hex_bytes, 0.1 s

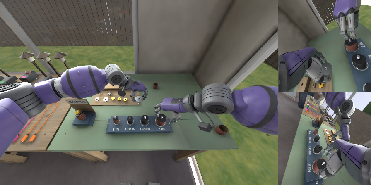R 124 405 208, 0 100 1, -85 -1 52, 57, tips 15 11 124, 24 82 125, 6 83 125, -10 40 66. L -1 429 340, 0 100 0, -91 0 -42, 42, tips 14 -19 124, 24 -76 125, 6 -75 125, -10 -43 56. Base. Head 0 48. Camera 529, 0 74 67, 100 0 0

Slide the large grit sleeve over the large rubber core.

76B6FA81A80380D87168180080080080080080080080080080080080089D7BF7DC8007FE7E6B7E800800800800800800800800800800800800800800800800800
